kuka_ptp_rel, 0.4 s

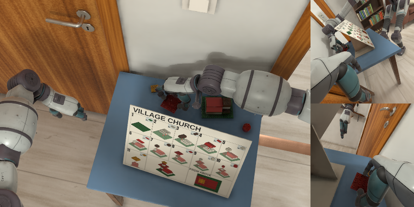R joints 107 44 -83 100 78 -48 17, 766 -51 70, -13 16 -98, 75 66 1, 32, tips 24 22 138, 24 95 140, 9 55 79. L joints 124 45 -104 63 134 -84 -103, 809 339 95, 0 0 -100, 40 92 0, 50, tips 21 -10 153, 21 -106 155, 9 -54 93. Torso joints 332. Base. Camera 227 138 1449, 37 -8 -93, -28 -96 -2

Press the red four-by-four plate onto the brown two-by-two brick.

R: PTP_REL {A1 -5.68, A2 11.49, A3 6.30, A4 14.96, A5 -24.55, A6 -9.96, A7 40.55}
R: GRIP(17.7)
L: GRIP(49.9)
